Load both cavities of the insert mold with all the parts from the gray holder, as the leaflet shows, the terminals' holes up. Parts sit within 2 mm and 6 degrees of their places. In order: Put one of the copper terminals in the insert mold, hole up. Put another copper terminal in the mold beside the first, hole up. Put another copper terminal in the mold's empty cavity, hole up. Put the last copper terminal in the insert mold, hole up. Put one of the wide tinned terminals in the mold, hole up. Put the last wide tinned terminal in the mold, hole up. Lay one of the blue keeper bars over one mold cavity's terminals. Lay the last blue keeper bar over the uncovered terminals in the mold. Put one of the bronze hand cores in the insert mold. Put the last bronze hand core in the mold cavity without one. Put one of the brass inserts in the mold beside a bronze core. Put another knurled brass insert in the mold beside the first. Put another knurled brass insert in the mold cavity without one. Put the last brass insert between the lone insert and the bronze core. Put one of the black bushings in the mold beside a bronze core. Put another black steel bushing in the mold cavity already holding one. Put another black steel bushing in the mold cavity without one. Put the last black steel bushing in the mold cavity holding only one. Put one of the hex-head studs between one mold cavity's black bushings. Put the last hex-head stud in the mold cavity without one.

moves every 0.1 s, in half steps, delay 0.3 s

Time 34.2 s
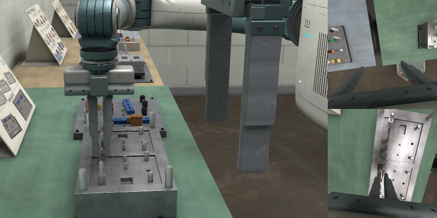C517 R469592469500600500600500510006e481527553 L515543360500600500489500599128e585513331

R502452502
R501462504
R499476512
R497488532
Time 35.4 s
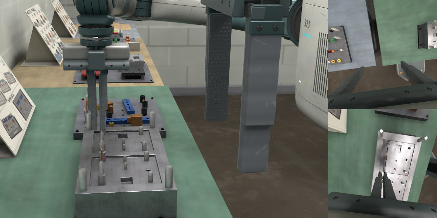C517 R465583490500600500600500510006e483523575 L515543360500600500489500599128e585513331

R475500646500500500510e545502617
R475500646
R475498646
R475498646
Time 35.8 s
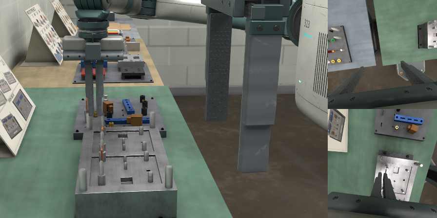C517 R461583513500600500600500510007e489525596 L515543360500600500489500599128e586513331

R475498646
R472498648
R472498648
R474498648
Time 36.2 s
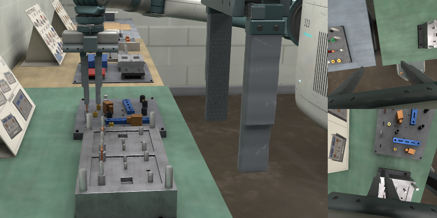C517 R456583536500600499600500510016e498525613 L515543360500600500489500599128e586513331

R475500646
R475502646e554502560
R475508644e548500550
R475520636
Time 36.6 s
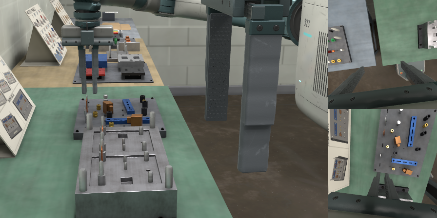C517 R451583560500600499600500510016e508527626 L515543360500600500489500599128e586513331

R478536624
R483550601
R489562575
R494556546
